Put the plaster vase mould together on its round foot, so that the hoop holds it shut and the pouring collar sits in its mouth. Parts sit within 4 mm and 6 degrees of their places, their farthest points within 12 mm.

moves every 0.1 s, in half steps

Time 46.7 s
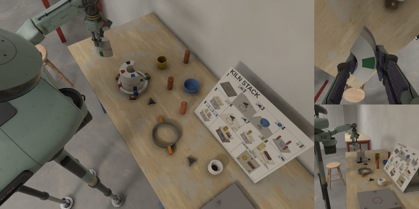C560 R430696460500600499467499406036e362659405

R513430493500574500500e517482508
R515446490501586501500e516474501
R520456488501590501500e514474500
R522460485500590500500e516486507
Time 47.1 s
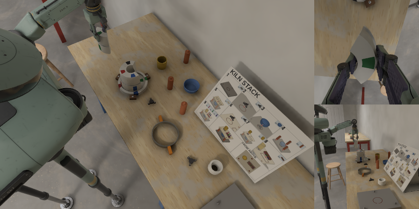C560 R433686459499600501423500436036e365654406

R528466482500588500500e516490510
R531472480500590500500e516480504
R536478477500590500500e517488508
R538482475500590500500e519500515
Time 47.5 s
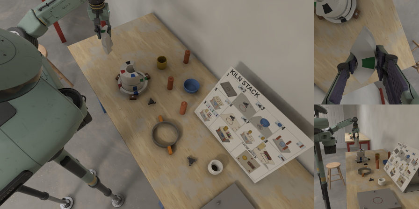C560 R440679454500600501400500504036e369651408

R539488474500590500500e517492508
R539494474500590500500e517496511
R540496472500590500500e519506518
R541498475500588500500e519496512
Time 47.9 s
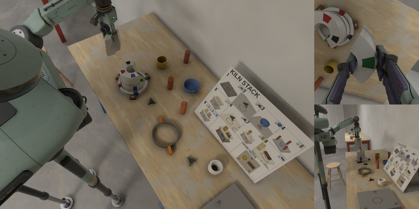C560 R448678448500600501423500563036e372651411

R539498477500588500500e520496511
R539498474500590500500e522504515
R540498472500590500500e520496511
R540498472500590500500e523496514
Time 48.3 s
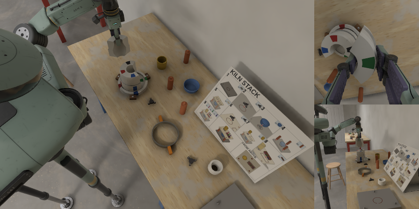C560 R457679443501600501477500597036e377651413

R540496472500590500500e526510522
R539498474500590500500e524500515
R539500477500590500500e526498514
R539498474501590499500e529504516
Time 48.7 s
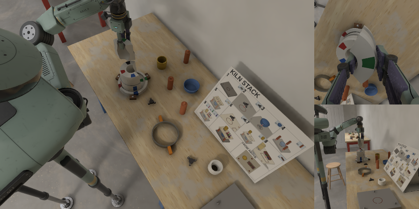C560 R465678437501600500541499591036e382651416

R540496472500590497500e527498512
R540498472500590500500e533498515
R545498471500590500500e539500518
R546500469500584500500e537492513
